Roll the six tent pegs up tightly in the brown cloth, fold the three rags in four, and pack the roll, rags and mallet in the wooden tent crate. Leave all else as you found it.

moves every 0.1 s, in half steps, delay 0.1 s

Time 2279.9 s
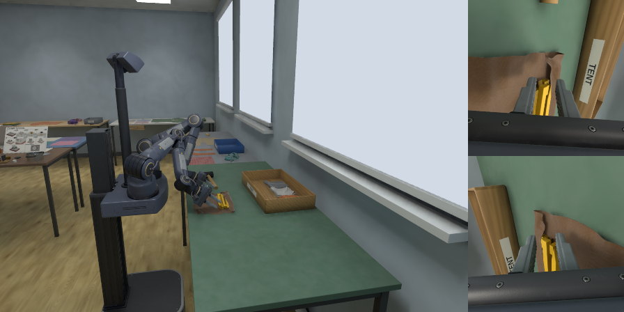C514 R480659608577562516440579487026e416577658 L467659667577561517560421512027e440558693

R478484496495500526500 L480484498493500527500
R478486498495500528503 L478486498495500528504
R478488498495500528500 L476488498495500528500
R478488498495500528503e491416448 L476486498493500527503e456458520
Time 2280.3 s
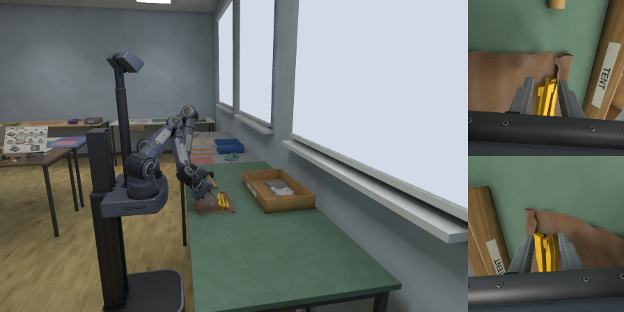C514 R476656608564576513426565484033e415558651 L463656667563576514575435515033e431546698

R476488498493500527500 L476486498493500527500e456462518
R476486498493500527504 L478486500495500528504e459464511
R474486497495500530500 L478486498495500528500
R478488496495500526500 L478486498495500526500
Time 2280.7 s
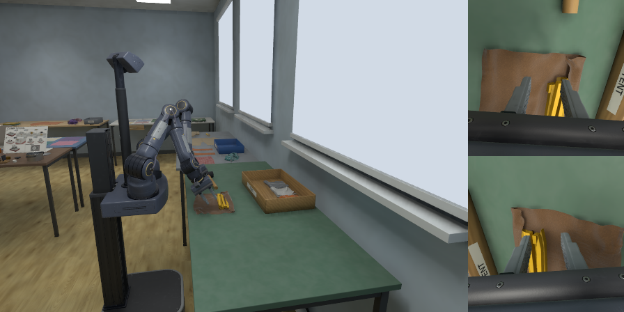C514 R471653608547588510414548482040e413540638 L459653667547588510586452518040e422537702

R489490496495500515500 L484490497497500516500
L492496499499500506500
hold
hold
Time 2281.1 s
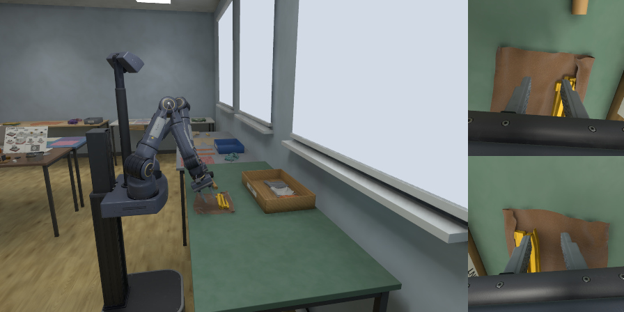C514 R469652607538592507410539481040e415529622 L456652666538592508590461518040e417533702

L498500502500500500500
hold
R499502508501500504500 L504498503496502501496
R506500523501500508500e517484460 L513498508491502504500
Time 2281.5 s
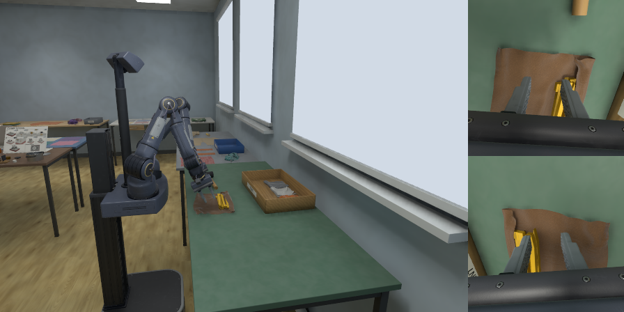C514 R469652607538592507410539481040e415529623 L456652667538592508590461518040e417533703

R516498533498500510503e503498494 L520496514486504508492
R521498540498502512500e484524552 L516498513487504506500
R516498546497502516500e475542583 L507498507
R510498534497502514500e480536563
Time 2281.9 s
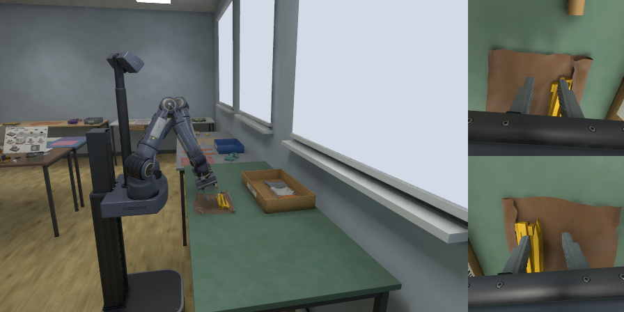C514 R473652615530595507407531481043e415529623 L460652669534594499592467519032e415534708

L498498498
hold
R498498498500500500500
hold
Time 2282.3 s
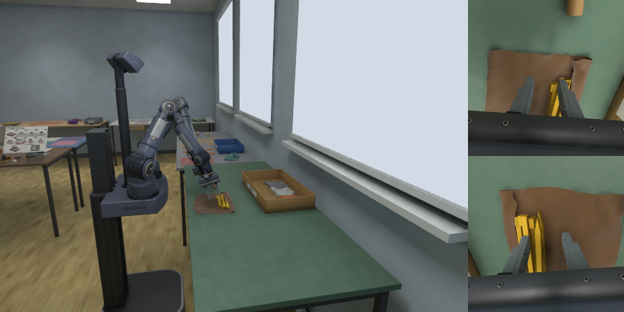C514 R474652618526596505405526482043e412534631 L460652669534594499592467519032e414534709

R498500500
hold
hold
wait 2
Le502508513
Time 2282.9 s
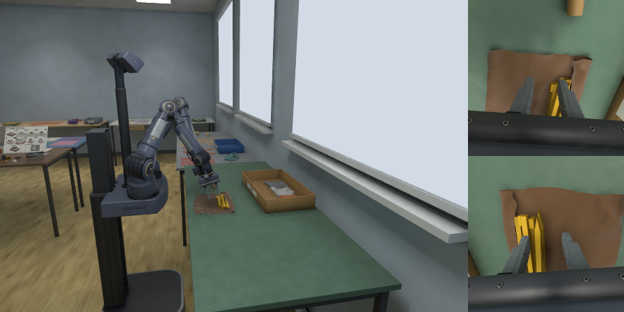C514 R474652618526597505405526481043e412534631 L460652669534594499592467519032e414534709

hold
hold
hold
L498498498498500500500
L500498498
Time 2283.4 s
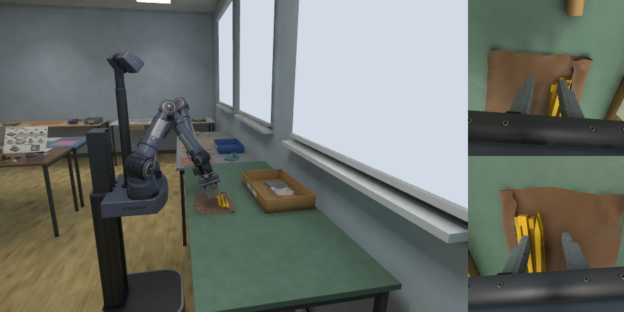C514 R474652618526597505405526481043e412534631 L460652669534594499592467519032e414534710

L505496497498500498500
L512494492495500493500
L517492487492500490500
L522488482488500490500
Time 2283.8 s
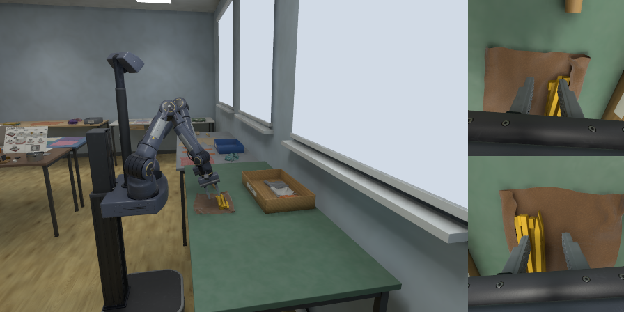C514 R474652618526597505405526481043e412534631 L462651669536593497592465520032e414534710

L527484476486500487500e501508514
L529480473482502485500e501508516
L530478469481504484500e499508516
L529474463476504485500e497506516
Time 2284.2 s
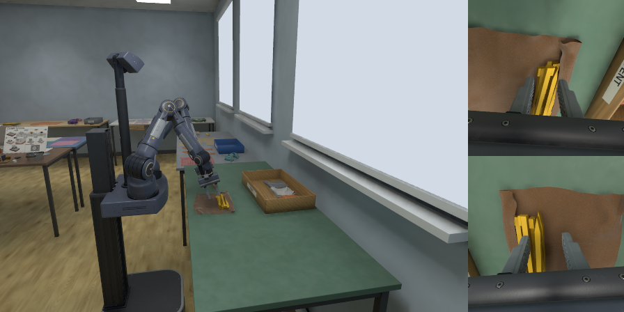C514 R474652618526597505405526481043e412534631 L467648664544589487588459524032e414535713

L528472458474506487500e497508516
L522468457474508487500e497508518
L516468458473510491500e496508520
L508468459472512495500e494508521
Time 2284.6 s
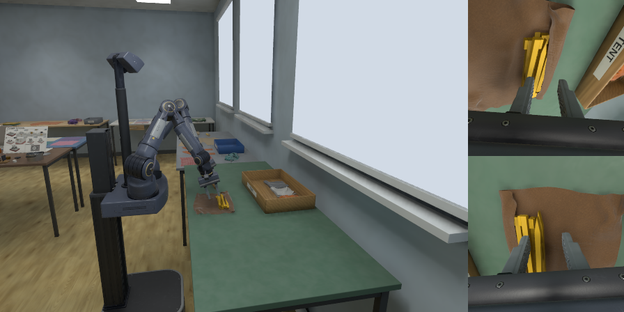C514 R474652618526597505405526481043e412534631 L473643656552580470585456527032e413537716

L501470462474514497500e494510521
L490474466478514500500e494510523
L483480470481516505500e494512523
L477488480484516509500e494512523
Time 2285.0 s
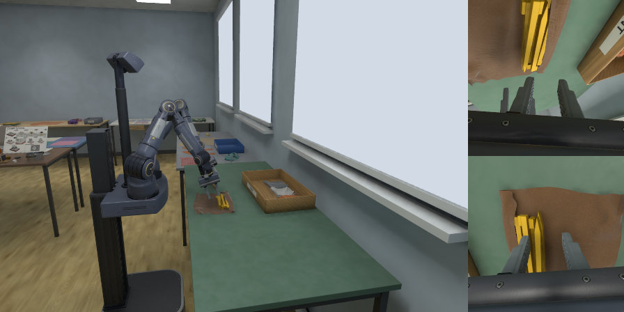C514 R474652618526597505405526481043e412534631 L474637648549572451587459527032e412538720

L474492487488516512500e492512523
L470498499496516513500e492510523
L468506510501514514500e492510521
L472512521507510516500e490510521
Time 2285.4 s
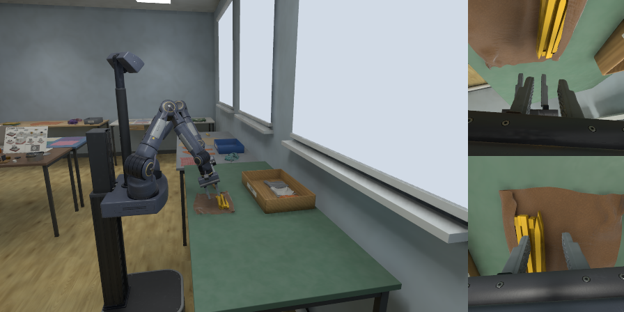C514 R474652618526597505405526481043e412534631 L469635646537571440593469520032e410540725

L474518532511506516500e490510519
R498498498 L478520541516504515500e490510519
L483520548520502514500e491508517
L488522553522498512500e491508515
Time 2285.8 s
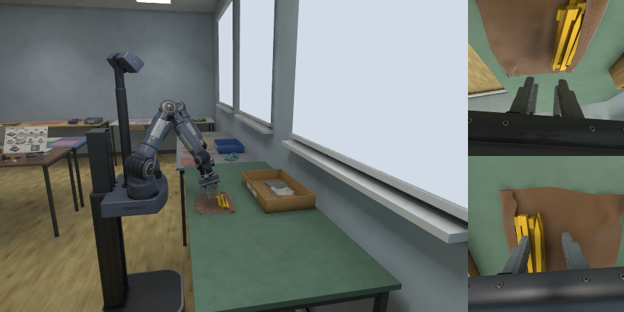C514 R474652618526597505405526481043e412534631 L463639653525579444597478513032e408542729

L493520558523494508500e491506515
L499516559523492506500e492506513
L504514558524490504500e494506511
L506512554522490502500e494506509
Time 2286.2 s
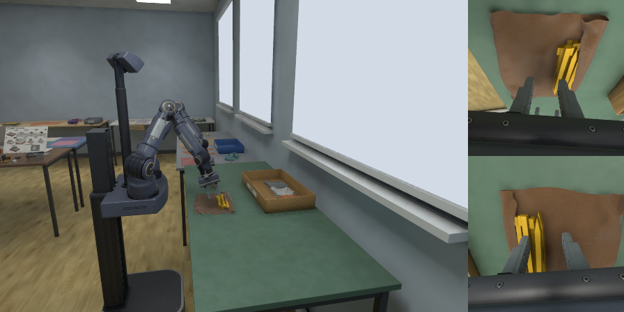C514 R474652618526596505405526481043e412534631 L462643665521588458598483513032e405543732

L505508548518490501500e494504509
L506506544516492499500e495504507
L508502536514492499500e497502506
L507500528513494498500e499502504
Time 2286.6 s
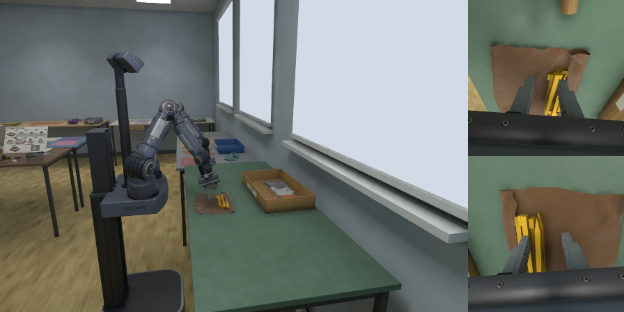C514 R474652618526597505405526481043e412534631 L464645676522594473597482517032e404544734

L503500519508494499500e500502502
L500500510
hold
hold
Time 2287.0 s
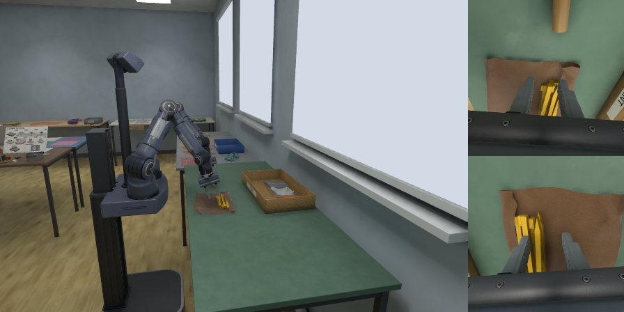C514 R474652618526597505405526481043e412534631 L465646681524595479596480520032e403544735

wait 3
L498498498
hold
hold
R507506518499502508500 L507506497496502501497
R514514537497502514503 L513514496489502502500
R518518546497502518500 L517520497485502503500
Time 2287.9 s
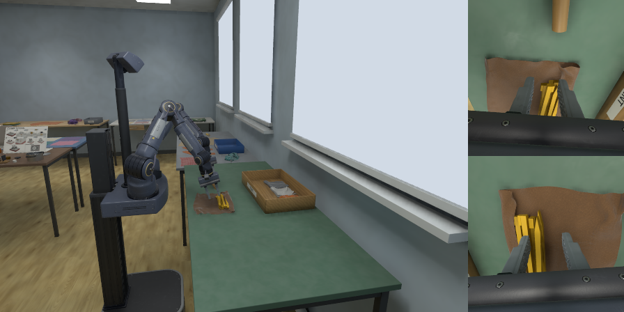C514 R474653620524597505405524482043e412536634 L465646680523595478596481520032e404545736

R518516546499504518504 L517520495485502503500
R516516544499504518500 L517520495487502504500
R516516544497504518506 L517518495487502502500
R516516546497502518500 L517518495486502501500
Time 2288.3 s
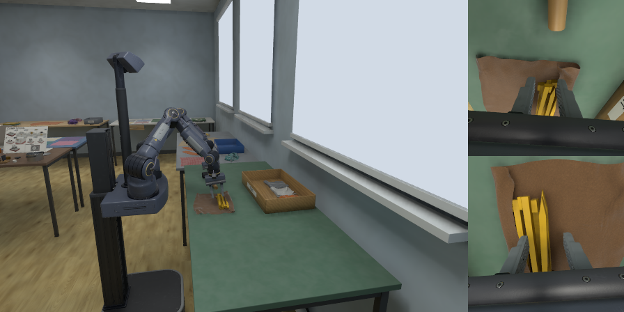C514 R478656630511599502402511484047e415546643 L469651680520593468597486520029e407554741

R515514541497502516500 L515518497487502504500
R510510524 L509510496491500502500
hold
R498498498502500500500
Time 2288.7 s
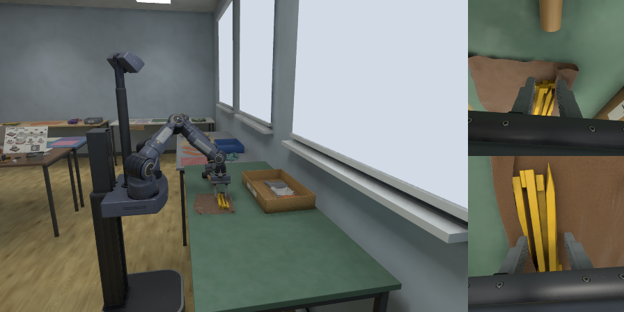C514 R482660638500600499401500485049e418555647 L473654680518590460597490520029e408563745

hold
hold
hold
hold
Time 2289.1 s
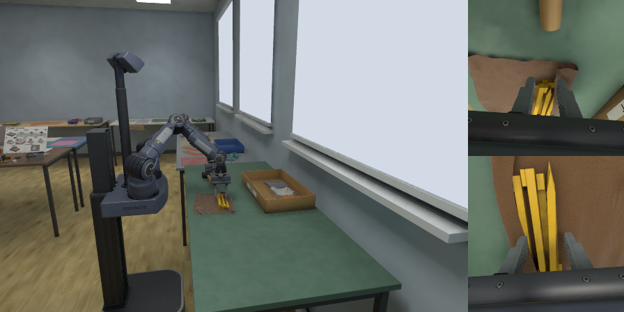C514 R482660638500600500401500485049e419555647 L473654680518590460597490521029e408563745

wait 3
R501502496500500500506
R505508497500500500512
R507512497
R507510497500500498518
R507510497
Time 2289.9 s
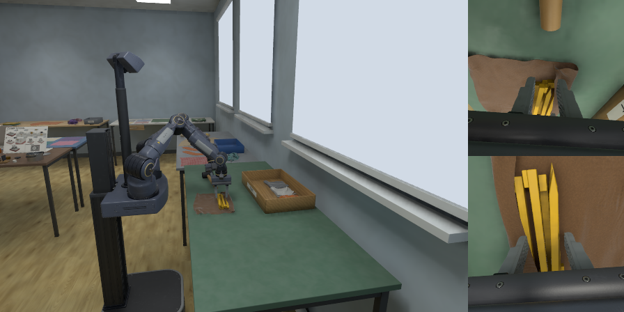C514 R483661638500600500401500485049e420556647 L473654680518590460597490521029e408563745

R507510497
hold
R501500496
hold
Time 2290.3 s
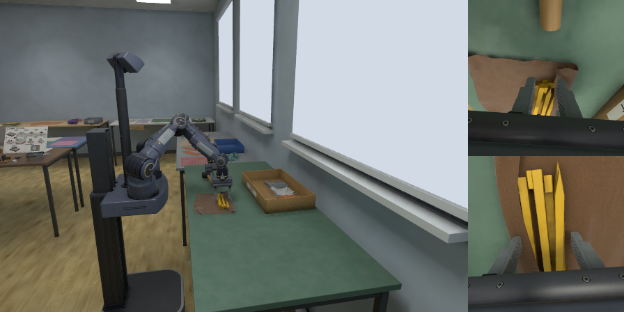C514 R484663638500600500401500485067e422557647 L473654680518590460597490521029e408563745

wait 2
R498502498
R498506498
R498508498
R500508498
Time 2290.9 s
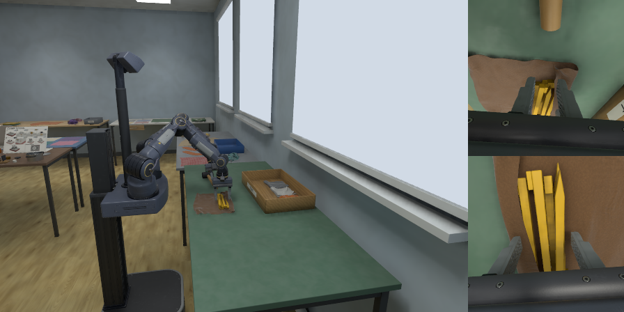C514 R484664638500600500401500485067e422558647 L473654680518590460597490521029e408563745

R498508498
R498508498
R498506498500502500500
R498506500
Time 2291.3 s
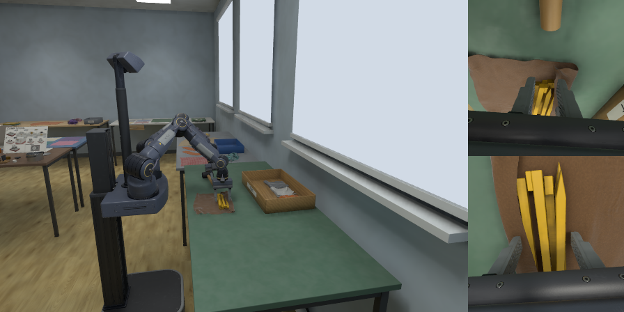C514 R484666637500600500401500485067e423559647 L473654680518590460597490521029e408563745

R498508500
R498508498
R498508498
R498506498
